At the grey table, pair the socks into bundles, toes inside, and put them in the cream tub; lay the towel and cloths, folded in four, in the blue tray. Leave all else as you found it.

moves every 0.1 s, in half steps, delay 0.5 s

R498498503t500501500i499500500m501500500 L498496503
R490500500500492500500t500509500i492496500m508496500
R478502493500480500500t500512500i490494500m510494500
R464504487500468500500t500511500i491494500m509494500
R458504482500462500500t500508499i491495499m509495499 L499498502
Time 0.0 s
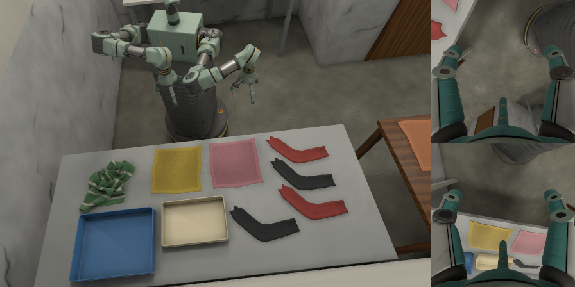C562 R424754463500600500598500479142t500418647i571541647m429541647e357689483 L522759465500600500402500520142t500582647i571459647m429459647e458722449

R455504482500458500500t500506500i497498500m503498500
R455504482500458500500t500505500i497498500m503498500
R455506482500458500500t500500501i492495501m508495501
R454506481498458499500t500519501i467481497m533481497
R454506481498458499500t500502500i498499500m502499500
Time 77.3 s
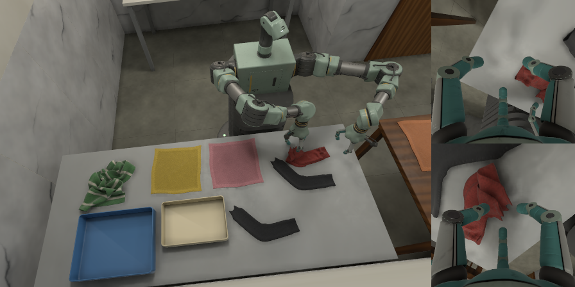C562 R585797402502597476491524597055t500465646i531517646m469517646e523711395 L644786396500600500471500404077t500547647i540477646m460477647e681727456

hold
hold
hold
hold
Rt500505500i496498500m504498500
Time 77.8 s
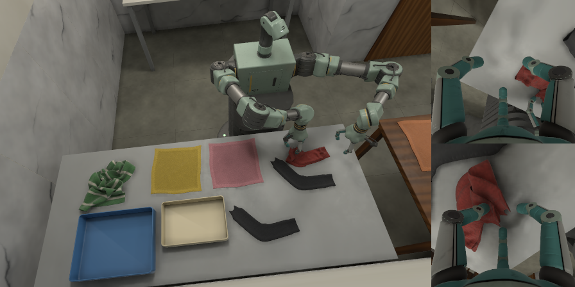C562 R585802402502597476491524597055t500464646i531517646m469517646e524715395 L644786396500600500471500404077t500547647i540477646m460477647e681727456

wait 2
Rt500505500i496498500m504498500
Rt500505500i496498500
Rm504498500
Rt500505500i496498500m504498500
Rt500505500i497498500
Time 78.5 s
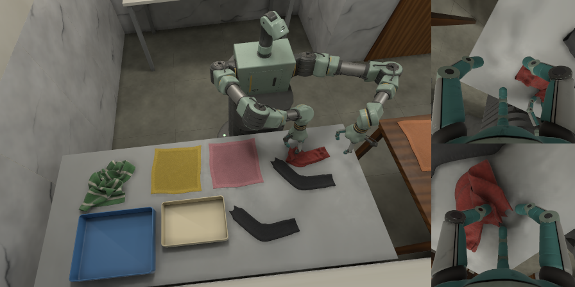C562 R585803402502597476491524597047t500469646i527516646m472516646e524715395 L644786396500600500471500404077t500547647i540477646m460477647e681727456

Rt500505500i497498500m503498500
Rt500505500i496498500m503498500
Rt500505500m503498500
Rt500505500i496498500m503498500
Rt500505500i496498500m504498500
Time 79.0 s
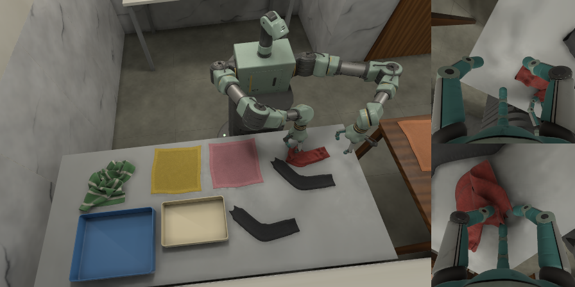C562 R585803402502597476491524597035t500476647i522513646m477513646e524715395 L644786396500600500471500404077t500547647i540477646m460477647e681727456

Rt500505500i496498500
Rt500505500i496498500m504498500
Rt500505500i496498500m504498500
Rt500505500i496497500
Rt500506500i496497500m504498500
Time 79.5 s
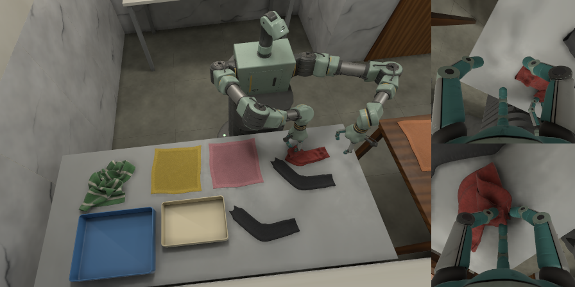C562 R585803402502597476491524597023t500483647i518510646m481511646e524715395 L644786396500600500471500404077t500547647i540477646m460477647e681727456

Rt500506499i496497500m504498500
Rt500506499i496497500m504498500
Rt500506500i495497500m504497500
Ri495497500m505497500
Rt500502499i494496499m505497500
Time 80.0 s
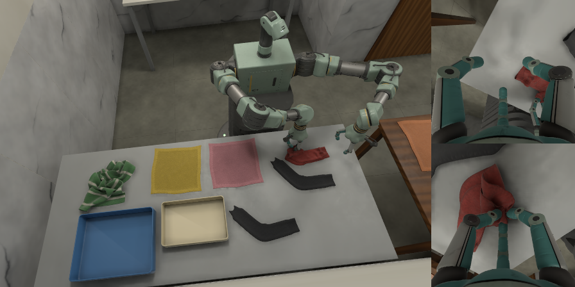C562 R585803402502597476491524597011t500490647i512507647m486508646e524715395 L644786396500600500471500404077t500547647i540477646m460477647e681727456

Rt500501498i492495498m506496499
Ri496497498m507495499
Rm508495498
Rt500504498i495497497m505498498
Rt500514493i481489489m517491489
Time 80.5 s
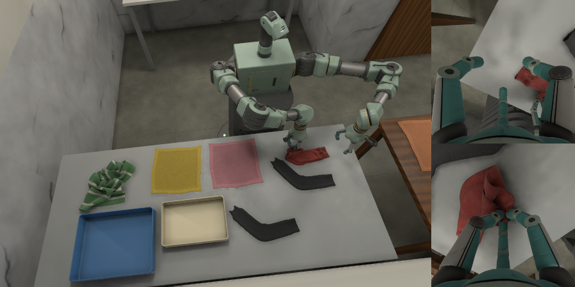C562 R585802402502597476491524597006t500493649i510507649m489507648e524714395 L644786396500600500471500404077t500547647i540477646m460477647e681727456

Rt500523486i470483478m528484478
Rt500529480i464479468m534480468
hold
hold
hold
hold
R497500500
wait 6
R499500502
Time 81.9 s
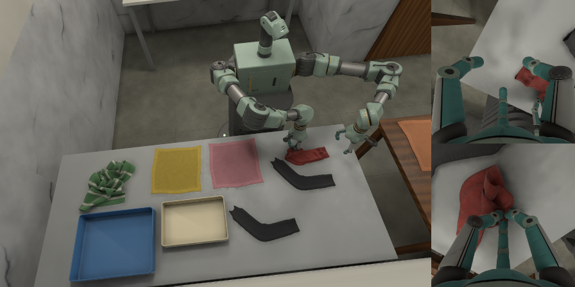C562 R585803402502597476492524597002t500492647i508505648m492505648e524715395 L644786396500600500471500404077t500547647i540477646m460477647e681727456

hold
hold
hold
hold
R497500500
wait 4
R499500502
hold
hold
R495484496504494501500
R492468494508488503500
R487456490510484503500
R483454492512480504500
R478456495512478504500
R474460497512474504500
R468464498512472504500
R464468497512470504500
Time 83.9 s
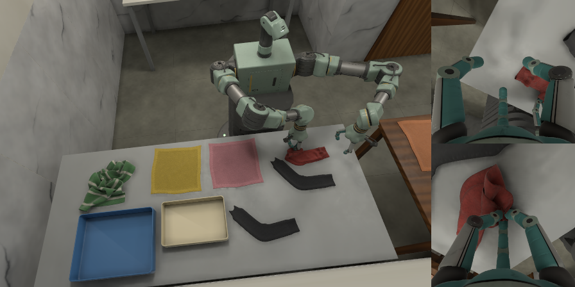C562 R584801401502598478488522597002t500492647i508505648m492505648e522713394 L644786396500600500471500404077t500547647i540477646m460477647e681727456

R461474497512470504500
R460480496512470504500
R460488499512470504500
R460496502510470503500
R459502506510468503500
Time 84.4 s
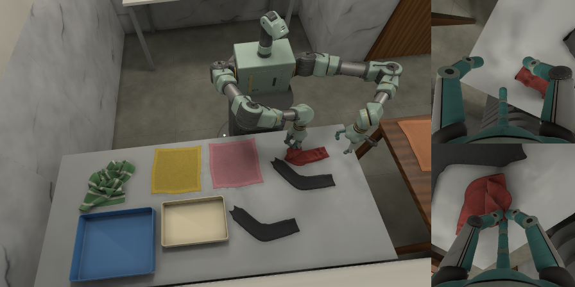C562 R580793400502599487472513595002t500492647i508506648m492505648e514709393 L644786396500600500471500404077t500547647i540477646m460477647e681727456

R459508511508468503500
R459510513508468503500
R461512517508468503500
R464514517506472502500
R465518518504474501500
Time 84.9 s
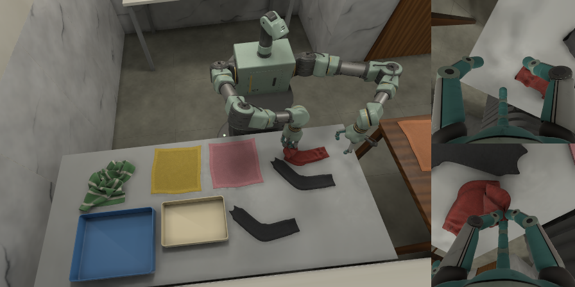C562 R573791400501600495453505588002t500492647i508506648m492505648e506708391 L644786396500600500471500404077t500547647i540477646m460477647e681727456

R468524518503476500500
R471528520501478498500
R479522517500484500500
hold
hold
